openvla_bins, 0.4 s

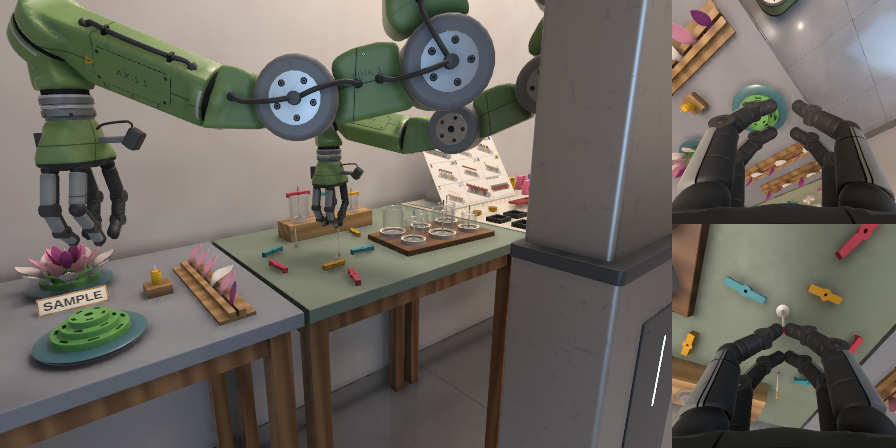R -11 -8 1024, 3 97 26, -52 23 -82, 0, tips 18 -8 147, 18 8 147, -18 6 146, -18 -7 146. L -331 11 559, 4 97 25, -5 26 -97, 16, tips 18 16 146, 18 -16 146, -18 -16 146, -18 16 146. Base. Camera 1149, -4 -97 -26

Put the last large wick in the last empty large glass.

136 95 128 128 141 131 0 128 128 128 128 128 128 128 128 128 128 128 128 128 128 128 128 128 128 32 128 128 128 128 128 128 128 128 128 128 128 128 128 128 128
